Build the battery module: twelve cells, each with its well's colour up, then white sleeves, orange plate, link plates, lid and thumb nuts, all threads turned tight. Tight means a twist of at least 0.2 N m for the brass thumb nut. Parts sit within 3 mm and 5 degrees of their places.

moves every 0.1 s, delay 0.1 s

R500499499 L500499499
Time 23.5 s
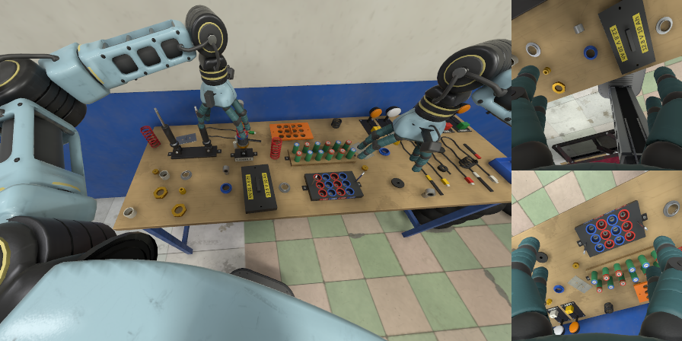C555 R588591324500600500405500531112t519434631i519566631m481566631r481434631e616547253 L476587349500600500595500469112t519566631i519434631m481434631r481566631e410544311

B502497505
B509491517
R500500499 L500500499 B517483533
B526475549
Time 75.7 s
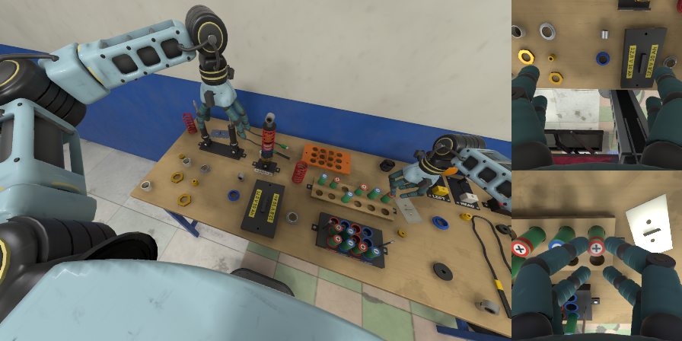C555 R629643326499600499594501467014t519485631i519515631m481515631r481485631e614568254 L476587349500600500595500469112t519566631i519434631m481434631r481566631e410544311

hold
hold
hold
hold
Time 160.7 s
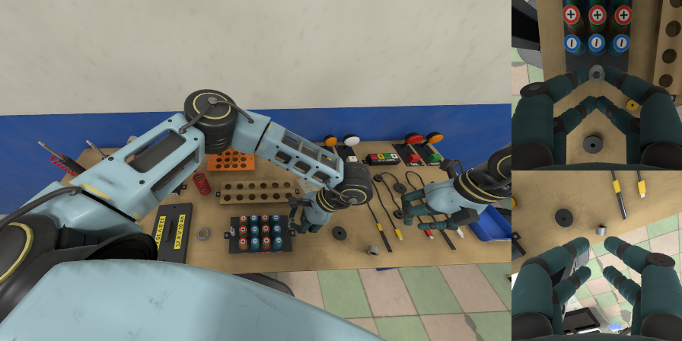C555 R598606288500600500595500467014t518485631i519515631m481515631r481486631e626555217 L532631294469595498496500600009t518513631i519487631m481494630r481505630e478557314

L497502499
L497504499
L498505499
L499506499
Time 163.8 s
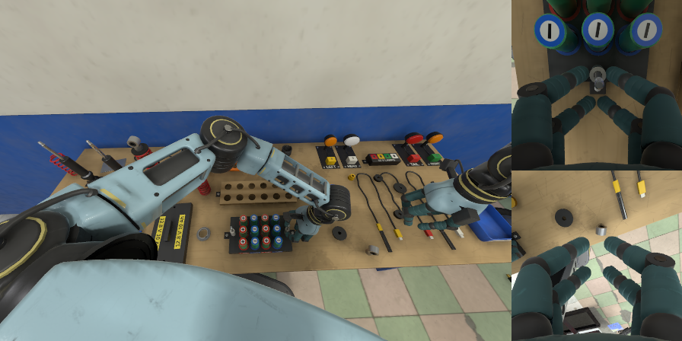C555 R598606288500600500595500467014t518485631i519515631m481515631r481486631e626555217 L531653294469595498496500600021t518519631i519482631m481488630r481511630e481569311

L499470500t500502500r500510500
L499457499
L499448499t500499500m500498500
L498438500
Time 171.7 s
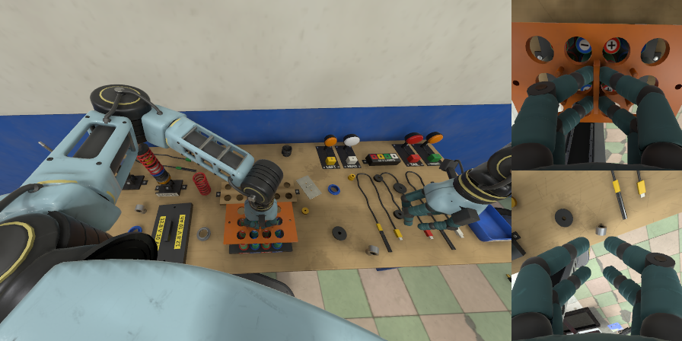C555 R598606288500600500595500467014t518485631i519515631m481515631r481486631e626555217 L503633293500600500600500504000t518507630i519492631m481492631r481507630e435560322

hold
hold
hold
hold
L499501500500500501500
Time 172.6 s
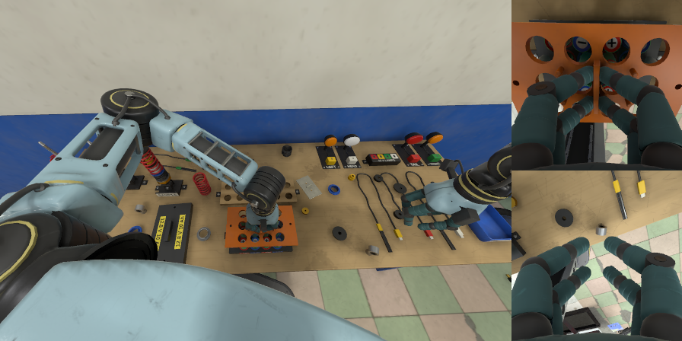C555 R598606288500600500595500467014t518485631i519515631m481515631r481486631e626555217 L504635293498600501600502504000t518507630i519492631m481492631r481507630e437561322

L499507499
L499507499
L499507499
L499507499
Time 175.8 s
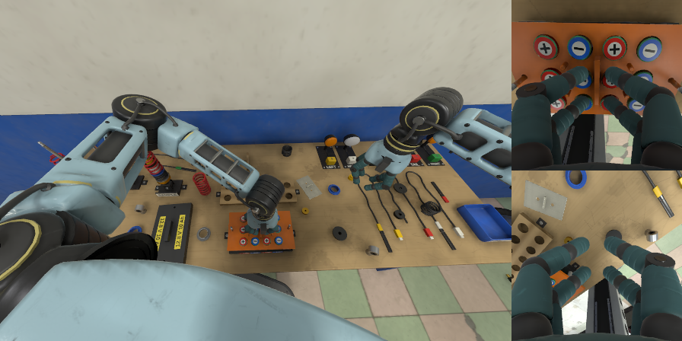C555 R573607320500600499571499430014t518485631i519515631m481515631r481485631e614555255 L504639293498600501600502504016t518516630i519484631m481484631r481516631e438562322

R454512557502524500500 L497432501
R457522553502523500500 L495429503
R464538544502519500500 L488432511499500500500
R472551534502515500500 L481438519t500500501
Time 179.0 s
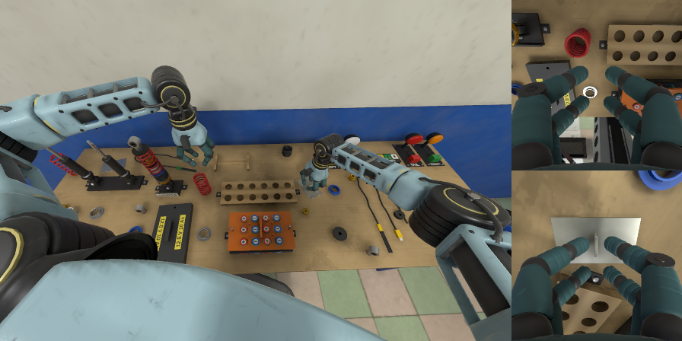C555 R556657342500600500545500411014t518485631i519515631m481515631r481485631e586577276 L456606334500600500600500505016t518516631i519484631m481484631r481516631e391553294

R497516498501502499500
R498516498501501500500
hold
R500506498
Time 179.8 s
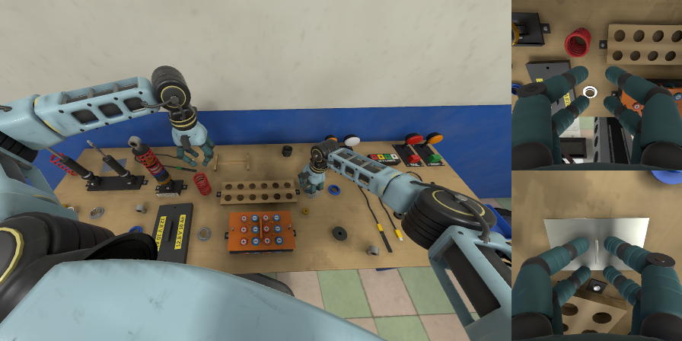C555 R555662342500600501543501410014t518485631i519515631m481515631r481485631e584580276 L457606334500600500600500505016t518516631i519484631m481484631r481516631e391553295

Rt500505500i500495500m500495500r500505500
hold
Rt500505500i500495500r500505500
Rt500505500i500495500m500495500r500505500
Rt500505500i500495500m500495500r500505500
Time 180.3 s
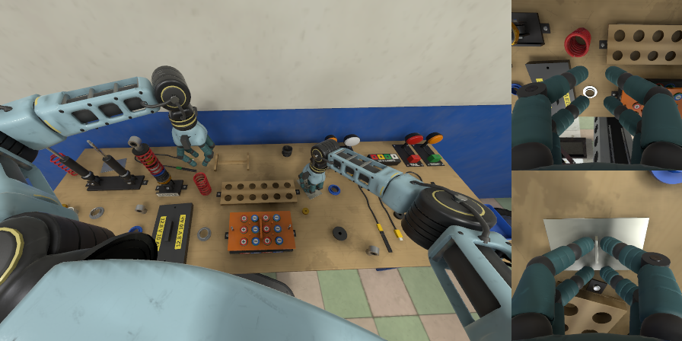C555 R555662342500600501543501410003t518491631i519510631m481510631r481490631e584580276 L457606334500600500600500505016t518516631i519484631m481484631r481516631e391553295

Rt500505500i500495500r500505500
Rt500501500i500499500r500503500
Rt500506497i500490495m500492496r500509496
Rt500512493i500481489m500483490r500517490
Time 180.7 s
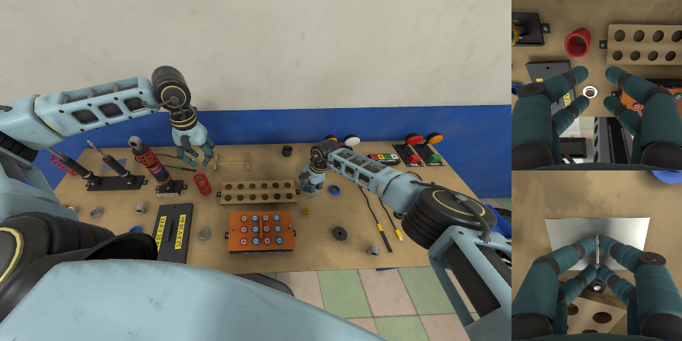C555 R555662342500600501543501410000t518493631i519509631m481507631r481494631e584580276 L457606334500600500600500505016t518516631i519484631m481484631r481516631e391553295

Rt500517490i500475484m500477485r500523485
R500492499t500516491i500476486m500478486r500522486 L494499501
R500476499m500478487 L483499504
R498456497500501500500 L472499508
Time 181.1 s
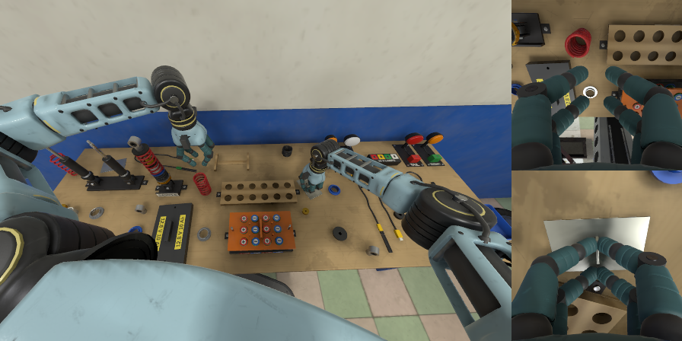C555 R555661342500600501543501410000t518494630i519507630m481505630r481495630e584579275 L455606334500600499600500505016t518516631i519484631m481484631r481516631e390553293

R494439493 L465499509
R485433486500503500500 L465499509
R473436477499505500500 L471499507
R461447467499507500500 L480499505
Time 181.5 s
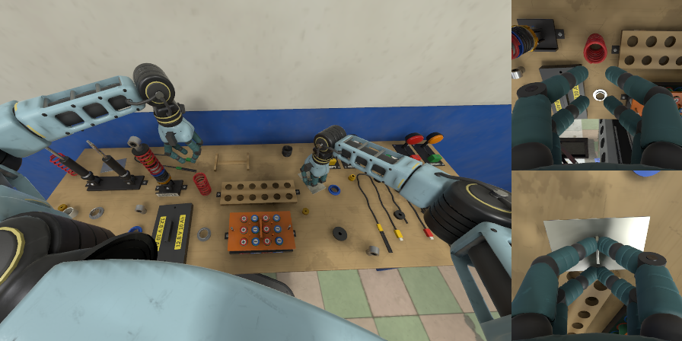C555 R551642339500600501541501409000t518494630i519507630m481505630r481495630e591571275 L445606337500600499600500505016t518516631i519484631m481484631r481516631e386554288

R451463459499509500500 L489500503
R444478453499510501500
R440489450499511501500
R438495449499512501500
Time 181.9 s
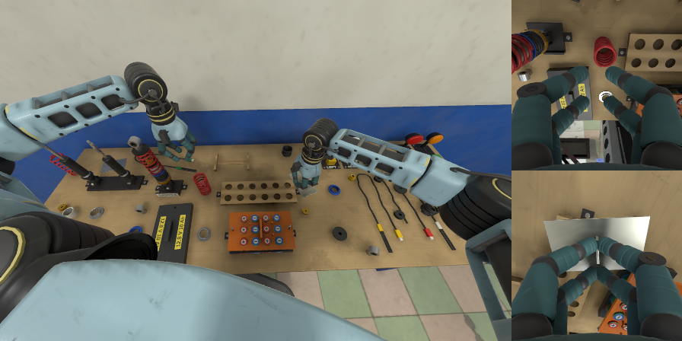C555 R536633327500600501532501405000t518494630i519507630m481505630r481495630e592567275 L442606338500600499600500505016t518516631i519484631m481484631r481516631e386554286

R437498448499512500500
R436499448499512500500
R436499448499512500500
R437499448499511501500
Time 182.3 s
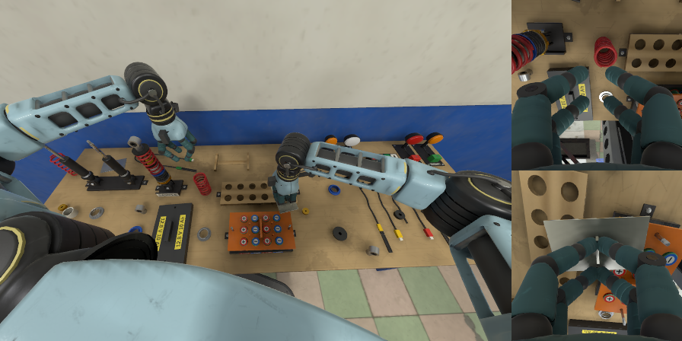C555 R517633311501600500520500402000t518494630i519507630m481505630r481495630e585569278 L442607338500600499600500505016t518516631i519484631m481484631r481516631e386554286

R437499449500511501500
R442504452500511501500e459507511
R449513458500509501500e460510508
R463520468500507501500e468513504
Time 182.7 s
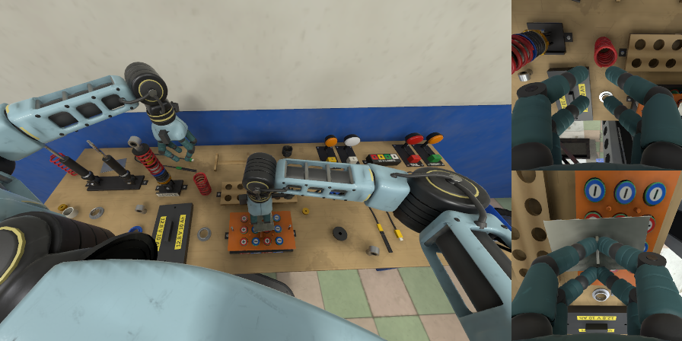C555 R500633298500600500510500400000t518494630i519507630m481505630r481495630e576571281 L442606338500600499600500505016t518516631i519484631m481484631r481516631e386554286

R477524480
R490521489
hold
hold
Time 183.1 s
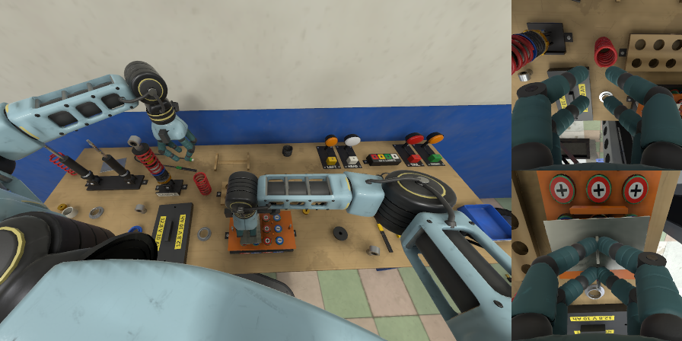C555 R493640292500600500505500400000t518494630i519507630m481505630r481495630e568575282 L442606338500600500600500505016t518516631i519484631m481484631r481516631e386554287

hold
L500499498
hold
hold
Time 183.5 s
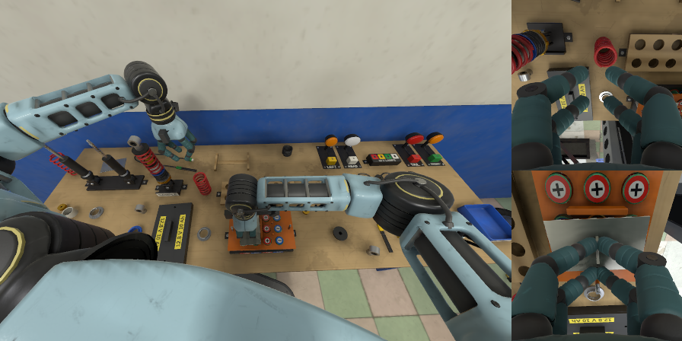C555 R493641292500600500505500400000t518494630i519507630m481505630r481495630e568576282 L442606338500600500600500505016t518516631i519484631m481484631r481516631e386554287

R500500499500502500500
R500501499499504501500
R500502499499504501500
R500503499
R500505499
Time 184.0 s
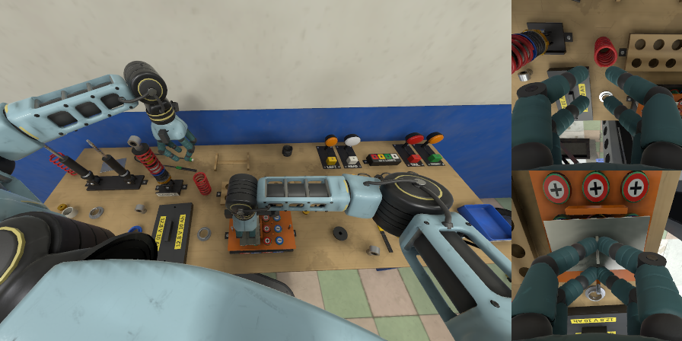C555 R493641292499600499502499400000t518494630i519507630m481505630r481495630e568576281 L442606338500600500600500505016t518516631i519484631m481484631r481516631e386554286

R500506499
R500506499
R501506499
R501505499
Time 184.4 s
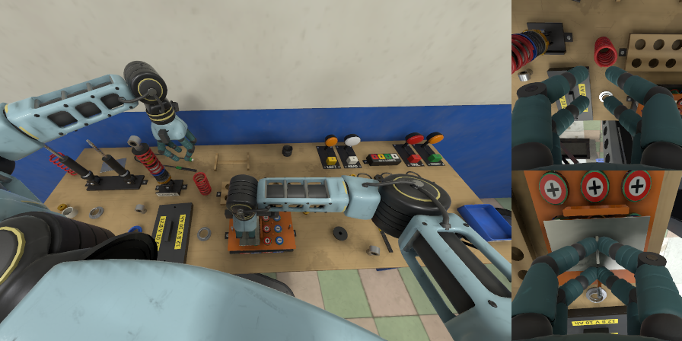C555 R492643292499600499501499400000t518494630i519507630m481505630r481495630e568577281 L442606338500600500600500505016t518516631i519484631m481484631r481516631e386554286

hold
hold
hold
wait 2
R501501498t500508496i500487494m500489494r500511494 L501483499
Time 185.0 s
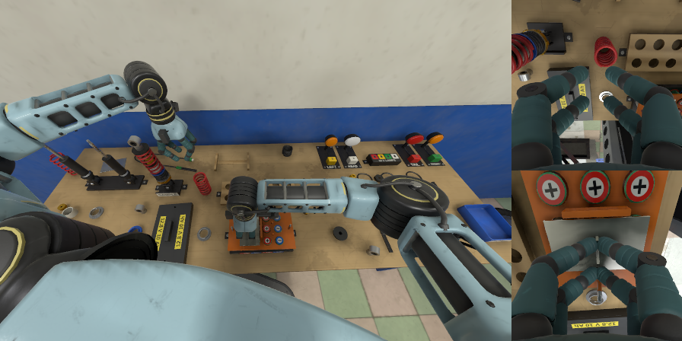C555 R492644292499600499501499400000t518494630i519507630m481505630r481495630e568577281 L442606338500600500600500505016t518516631i519484631m481484631r481516631e386554287

Rt500499500i500499500m500499500r500499500 L501466499
Rt500498500i500502500m500502500r500498500 L501451499
R501500499t500496500i500504500m500504500r500496500 L501445499e505489506
R501498499t500494500i500507500m500506500r500494500 L501450499e504489506
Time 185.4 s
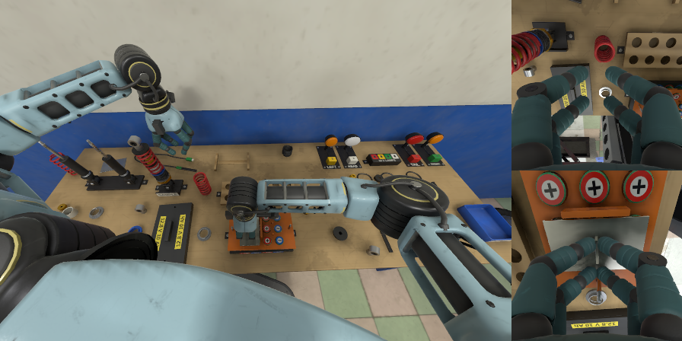C555 R493644292499600499501499400001t518492630i519509630m481508630r481492630e568578281 L442594339500600500600500505016t518516631i519484631m481484631r481516631e387552288

R501494499t500493500i500508500m500506500r500494500 L501460499e504490506
R500482499t500494501i500506501m500505501 L500475498
R500470499t500498501i500502501r500497501
R500466499m500502501 L500494498
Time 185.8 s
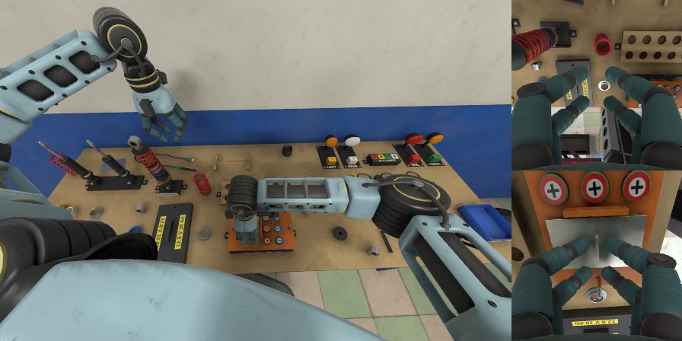C555 R492641292499600499501499400015t518485631i519516631m481513631r481487631e568576281 L442585338500600500600500505016t518516631i519484631m481484631r481516631e387550289

R500469499i500499500
R501479499
Rm500501500
hold
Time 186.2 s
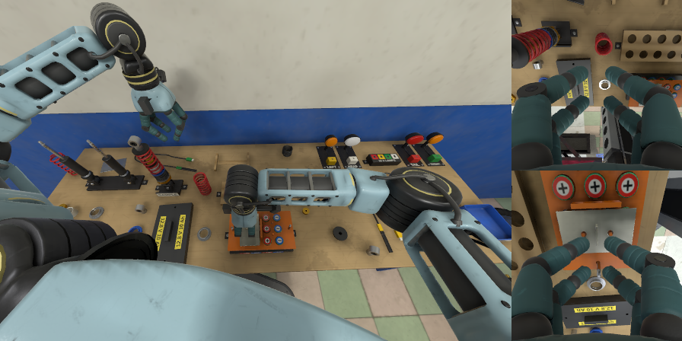C555 R493633292499600499501499400014t518485631i519515631m481514631r481485631e569573282 L442584338500600499600500505016t518516631i519484631m481484631r481516631e388550289

hold
hold
hold
B500502503
B498508511
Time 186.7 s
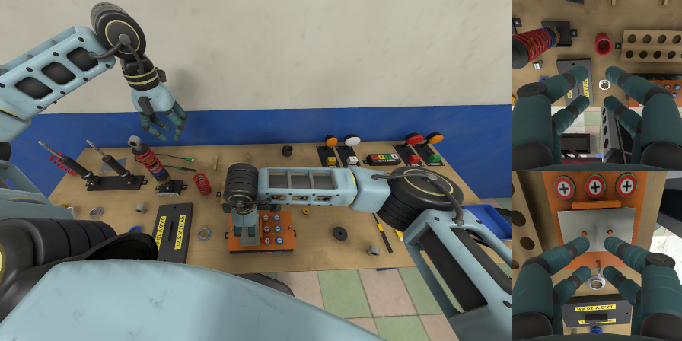C555 R492633292499600499501499400014t518485631i519515631m481515631r481485631e569573282 L442584338500600500600500505016t518516631i519484631m481484631r481516631e387550289

B496517523
B494527535
B492536547
B490543557
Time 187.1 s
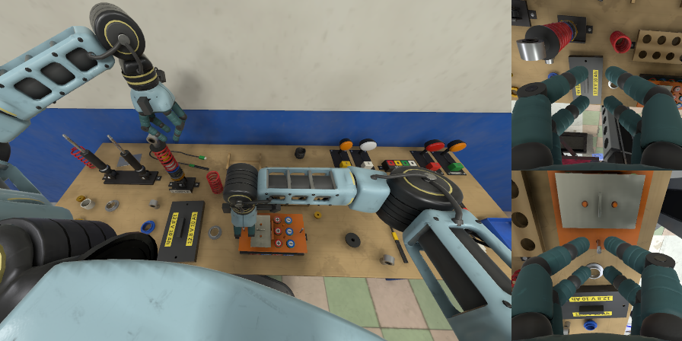C555 R492633292498600499501499400014t518485631i519515631m481515631r481485631e567573282 L441584338500600500600500505016t518516631i519484631m481484631r481516631e386550289

B488549565
B486553572
B485556576
B485558579
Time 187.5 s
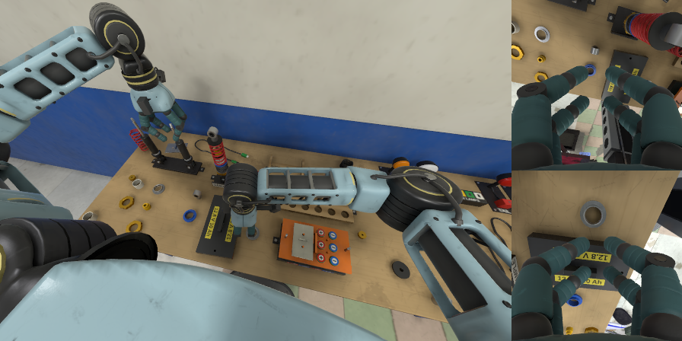C555 R492633292499600499501499400014t518485631i519515631m481515631r481485631e573572279 L441584338500600499600500505016t518516631i519484631m481484631r481516631e392550291

B485559579
B485557577
R501499498 B485554573
B487550567
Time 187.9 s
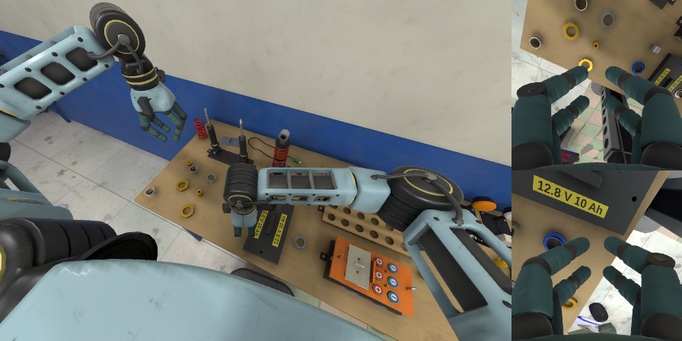C555 R493633292499600499501499400014t518485631i519515631m481515631r481485631e570572281 L442585338500600499600500505016t518516631i519484631m481484631r481516631e388550288

B489544560
B491537550
B493529539
B496521527
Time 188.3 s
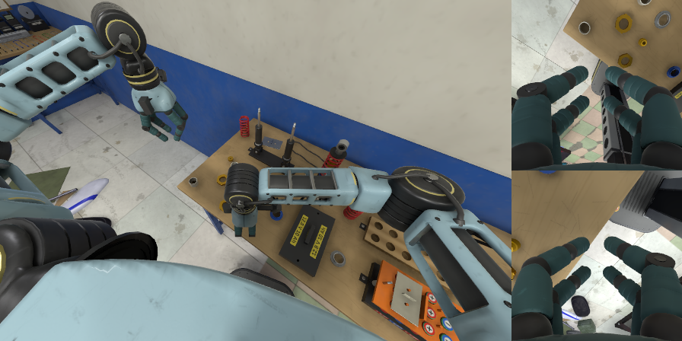C555 R493633292499600499501499400014t518485631i519515631m481515631r481485631e571572282 L443584338500600500600500505016t518516631i519484631m481484631r481516631e389550289

B498511515
B500505508
B504507511
B509515523
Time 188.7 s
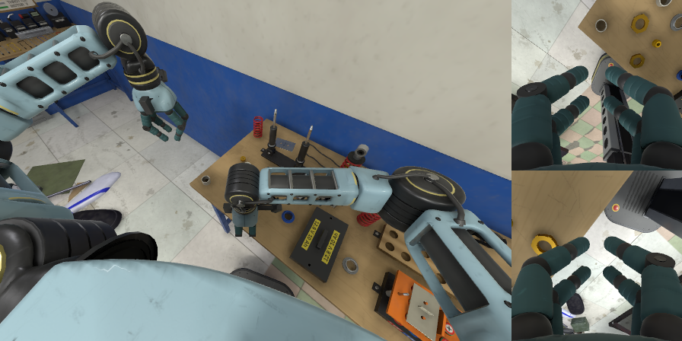C555 R493633292499600499501499400014t518485631i519515631m481515631r481485631e570573282 L443584338500600500600500505016t518516631i519484631m481484631r481516631e389550290

B513524537
B516532549
B519539558
L498500499 B521544566
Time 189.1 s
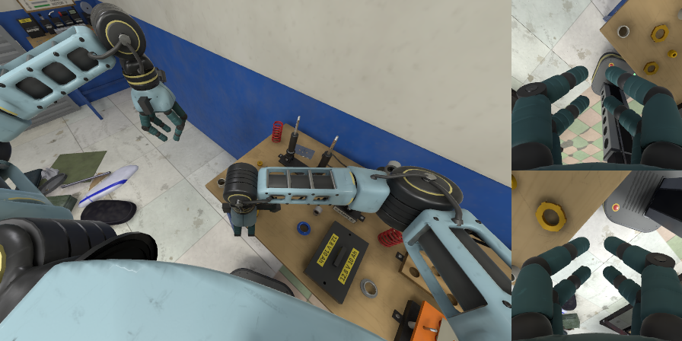C555 R492633292499600499501499400014t518485631i519515631m481515631r481485631e568573282 L442584339500600499600500505016t518516631i519484631m481484631r481516631e387550289

B523548573
B524551578
B525553580
B525553581
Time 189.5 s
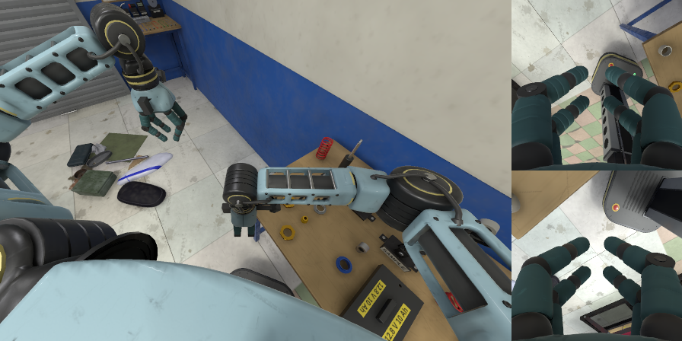C555 R492633292499600499501499400014t518485631i519515631m481515631r481485631e568573282 L442584338500600499600500505016t518516631i519484631m481484631r481516631e387550289

B524552579
B523549575
B521545568
B519539560
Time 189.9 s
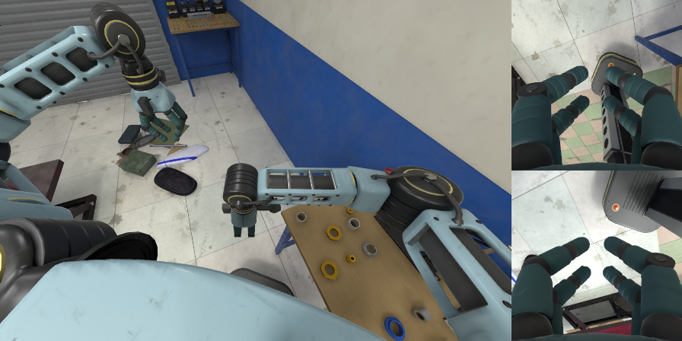C555 R493633292499600499501499400014t518485631i519515631m481515631r481485631e573572278 L442585338500600499600500505016t518516631i519484631m481484631r481516631e392550289

B517532550
B513525539
B509517527
B505509514
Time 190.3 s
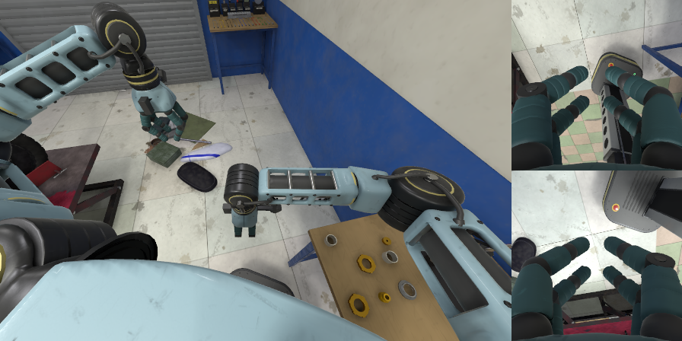C555 R493633292499600499501499400014t518485631i519515631m481515631r481485631e570572281 L443585338500600499600500505016t518516631i519484631m481484631r481516631e389550288

hold
hold
hold
hold
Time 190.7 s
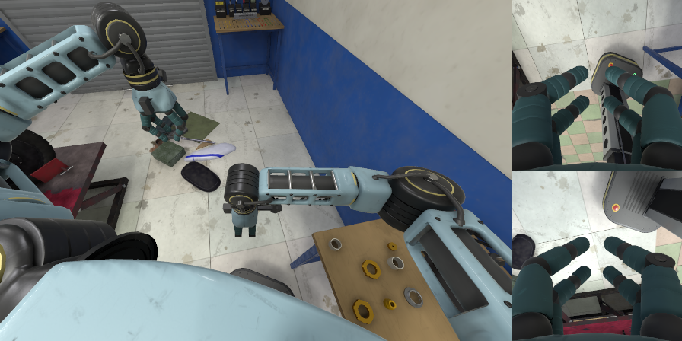C555 R492633292499600499501499400014t518485631i519515631m481515631r481485631e569573283 L442584338500600500600500505016t518516631i519484631m481484631r481516631e387550289

hold
R499484500
R501466499
R502446498
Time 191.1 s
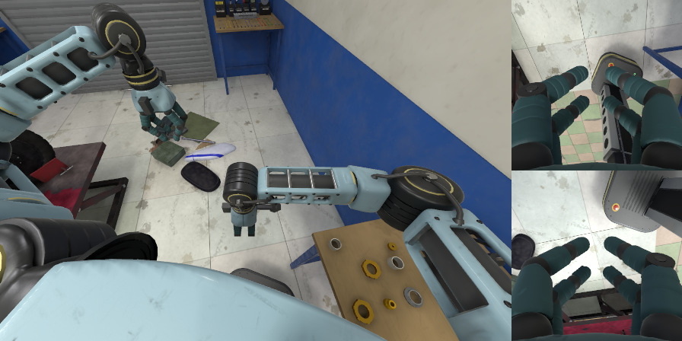C555 R492629292499600499501499400014t518485631i519515631m481515631r481485631e569571283 L442585338500600499600500505016t518516631i519484631m481484631r481516631e388550289

R502433498
R502426498
R506425498e502461504
R522435496500498499500e517460500
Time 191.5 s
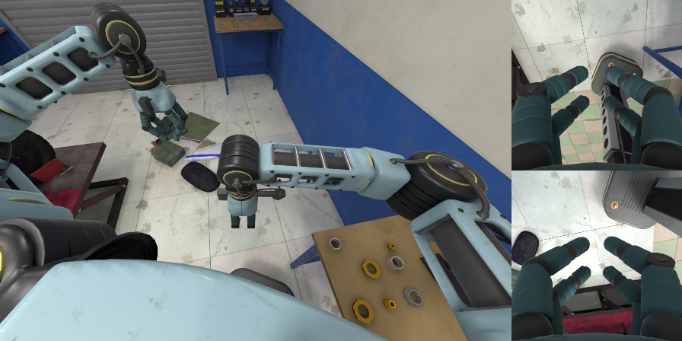C555 R493608292499600500501500400014t518485631i519515631m481515631r481485631e569562284 L442584338500600499600500505016t518516631i519484631m481484631r481516631e388550289

R541448495500497499500e535468493
R560467493500496499500e555473484
R571482492500495500500e567481475
R577493491499495500500e571489467
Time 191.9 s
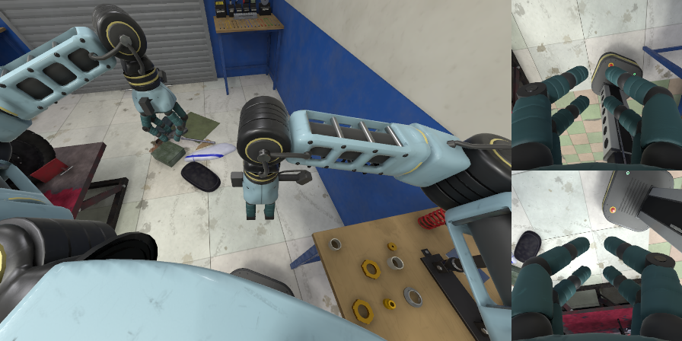C555 R505596291499600500504500400014t518485631i519515631m481515631r481485631e578554283 L442585338500600499600500505016t518516631i519484631m481484631r481516631e388550289

R579497491499495500500
R579499491499495499500
R580500491499494499500
R580500490500494499500
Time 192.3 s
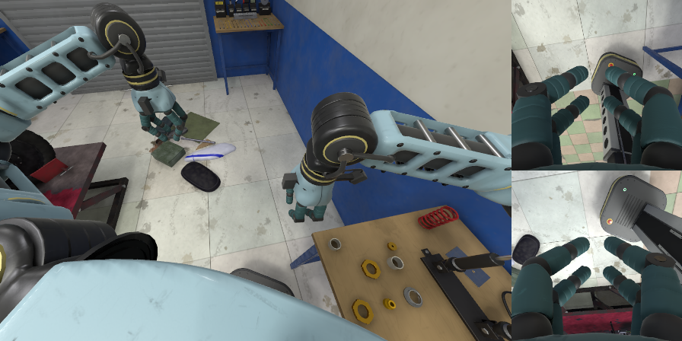C555 R531595289498600500510500400014t518485631i519515631m481515631r481485631e604552268 L442584338500600499600500505016t518516631i519484631m481484631r481516631e387550289

R580500490500494499500
R580500490500495499500
R580500489499495498500
R580500488499495498500
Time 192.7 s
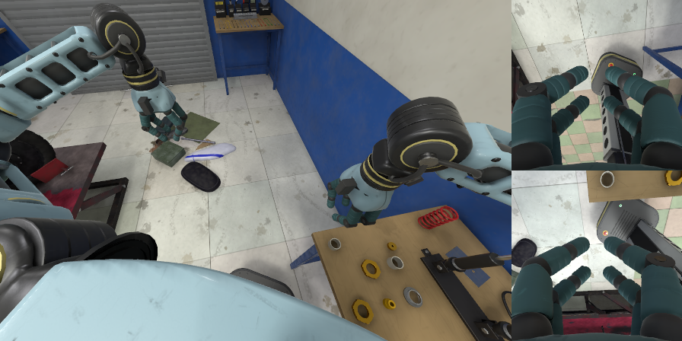C555 R554595287498600500515500401014t518485631i519515631m481515631r481485631e619554248 L442584338500600499600500505016t518516631i519484631m481484631r481516631e387550289

R580501487499495499500
R580501486500494499500
R580500486500494499500
R580500485500494499500
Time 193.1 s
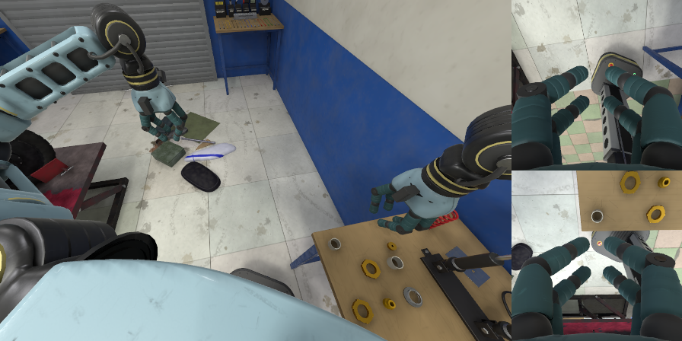C555 R578595284498600500521500402014t518485631i519515631m481515631r481485631e626555226 L442584339500600499600500505016t518516631i519484631m481484631r481516631e387550289

R580500484500495499500
R580500484500495499500
R579500484500495498500
R579500484500495498500
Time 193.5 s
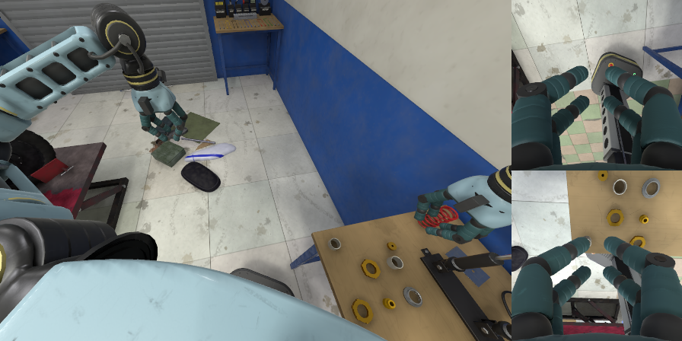C555 R602595281498600500526500404014t518485631i519515631m481515631r481485631e626554209 L442584339500600500600500505016t518516631i519484631m481484631r481516631e387550289

R579500484500495498500
R580500484500495499500
R580500484500494499500
R579500483500494499500
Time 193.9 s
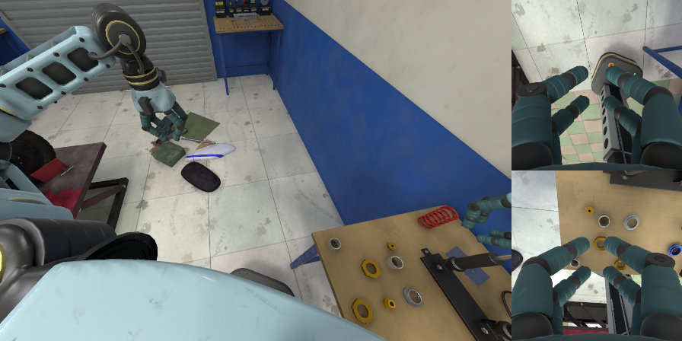C555 R626595277498600500532500405014t518485631i519515631m481515631r481485631e625553202 L442584339500600500600500505016t518516631i519484631m481484631r481516631e387550289

R579500483500494499500
R579500484500495498500
R578501484500495498500
R578504484500495498500
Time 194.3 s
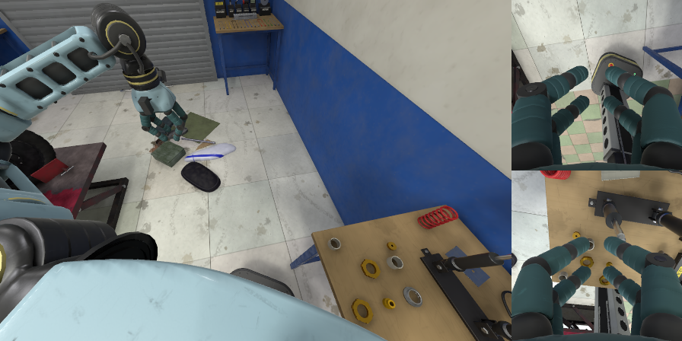C555 R650595273498600500537500407014t518485631i519515631m481515631r481485631e625553202 L442584339500600500600500505016t518516631i519484631m481484631r481516631e387550289

R574510484500495499500
R561528487500496499500
R544547490
R525564493499498498500
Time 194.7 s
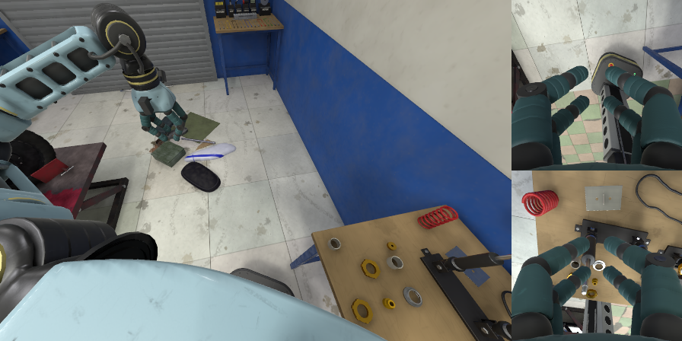C555 R668599270498600500541501409014t518485631i519515631m481515631r481485631e626555207 L442584339500600500600500505016t518516631i519484631m481484631r481516631e387550289

R512573495
R504577497
R501579498
R500579498e500515512
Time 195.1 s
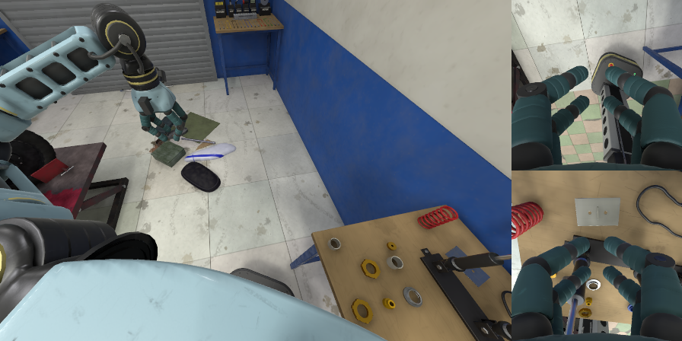C555 R673621269499600499542500409014t518485631i519515631m481515631r481485631e626558209 L442584339500600500600500505016t518516631i519484631m481484631r481516631e387550289

R500579497e500516517
R500574497
R500565498
R500552498
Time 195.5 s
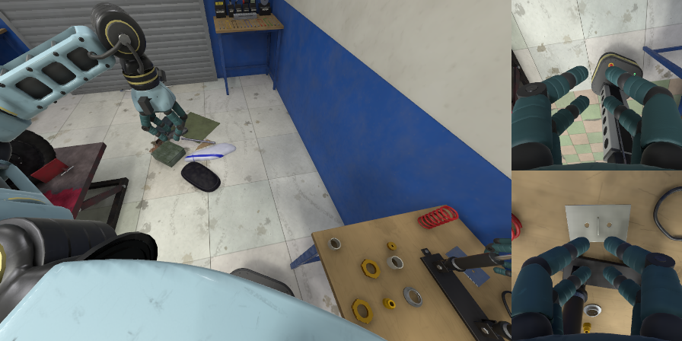C555 R673647269499600499542500409014t518485631i519515631m481515631r481485631e626564215 L442584339500600500600500505016t518516631i519484631m481484631r481516631e387550289

R499538498
R499523498
hold
R499504499
